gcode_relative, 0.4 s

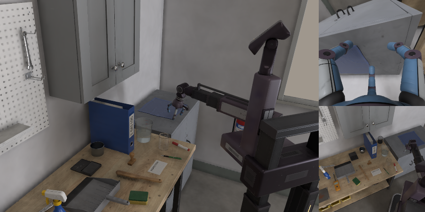R 673 277 95, 27 8 -96, -3 100 8, 87, tips 0 -57 147, 42 24 147, -42 24 147. Camera -1042 1122 1063, 83 -35 -43, -37 -93 5

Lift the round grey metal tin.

G91 G1 X-67.2 Y66.3 Z30.3 A4.3 B-14.8 C5.6 S59.8
M100 (thumb) 0.0 11.8 0.1
M100 (index) -6.4 -3.7 0.1
M100 (middle) 6.4 -3.7 0.1
